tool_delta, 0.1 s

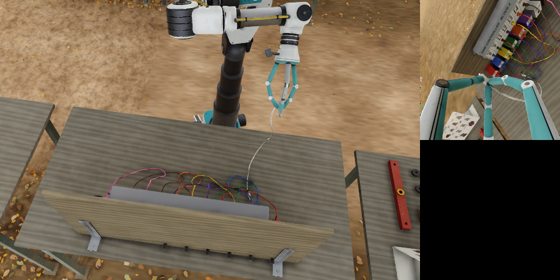R 289 899 703, -6 70 -71, 7 72 70, 11, tips 0 -21 200, 7 -1 197, -8 0 197. Base. Camera 1426, 5 85 53, 100 -5 0

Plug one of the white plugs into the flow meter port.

R520464447500502501505t500500500i482498493m519498493 B500500500
